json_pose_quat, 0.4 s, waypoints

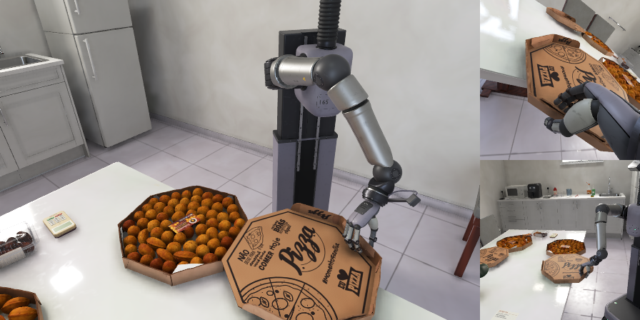R 540 -38 30, 29 9 -95, 24 -97 -2, 27, tips 13 21 104, 18 60 105, 3 61 105, -10 60 102. Camera 1108 -412 642, -87 9 -49, 12 99 -4
{"arm": {"position": [0.540, -0.038, 0.030], "rotation": [0.027, -0.981, -0.120, -0.149], "gripper": 0.027, "thumb": [0.013, 0.021, 0.104], "index": [0.018, 0.060, 0.105], "middle": [0.003, 0.061, 0.105], "ring": [-0.010, 0.060, 0.102]}}

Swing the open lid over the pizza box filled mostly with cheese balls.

{"arm": {"position": [0.541, -0.038, 0.029], "rotation": [0.028, -0.981, -0.121, -0.150], "gripper": 0.021, "thumb": [0.013, 0.023, 0.104], "index": [0.018, 0.054, 0.105], "middle": [0.003, 0.057, 0.105], "ring": [-0.010, 0.055, 0.102]}}
